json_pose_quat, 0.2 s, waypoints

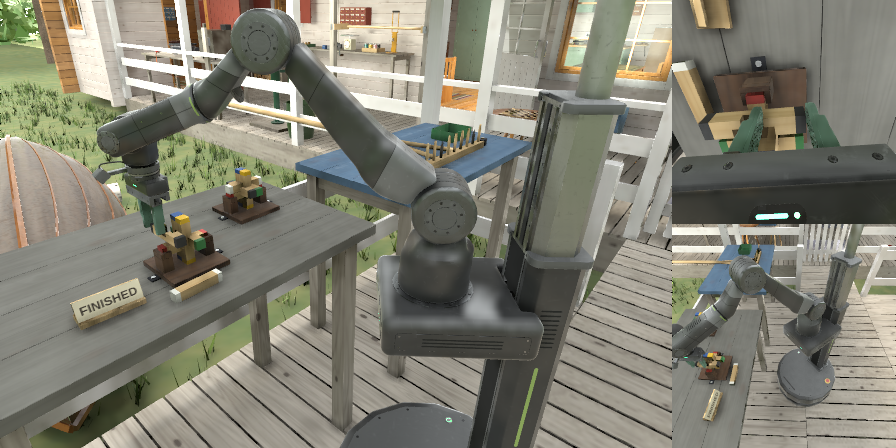R 695 -116 952, 0 0 -100, 77 -64 0, 46. Base. Camera 231 778 1404, 4 -90 -44, -100 -5 0
{"arm": {"position": [0.695, -0.116, 0.952], "rotation": [0.000, 0.904, 0.427, 0.002], "gripper": 0.046}, "base": [0.000, 0.000, 0.000]}

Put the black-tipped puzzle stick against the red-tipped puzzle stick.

{"arm": {"position": [0.693, -0.119, 0.949], "gripper": 0.037}}
